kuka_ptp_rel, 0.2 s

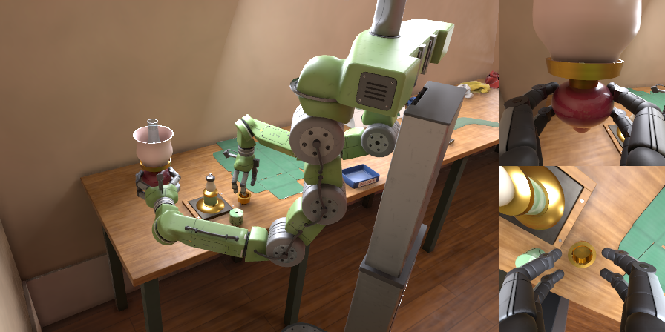R joints -3 -20 67 48 141 116 -134, 480 -175 82, 0 0 -100, 14 -99 0, 59, tips 19 -37 146, 18 38 147, -18 37 147, -18 -38 146. L joints 23 -13 26 82 108 -73 26, 593 173 263, 78 -63 0, -63 -78 0, 71, tips 19 45 147, 18 -43 146, -18 -41 147, -18 43 147. Torso joints 784. Base. Camera -195 954 972, 43 -74 -52, -85 -53 5

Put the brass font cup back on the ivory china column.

R: PTP_REL {A1 -0.04, A2 0.94, A3 -2.49, A4 -0.25, A5 1.41, A6 -2.63, A7 1.45}
R: GRIP(54.5)
R: SET_thumb({thumb_x 0.0, thumb_y -0.6, thumb_z -0.8})
R: SET_index({index_x 0.0, index_y -0.3, index_z 0.0})
R: SET_middle({middle_x 0.0, middle_y 0.8, middle_z -0.8})
R: SET_ring({ring_x 0.0, ring_y -0.8, ring_z -0.8})
L: GRIP(56.6)
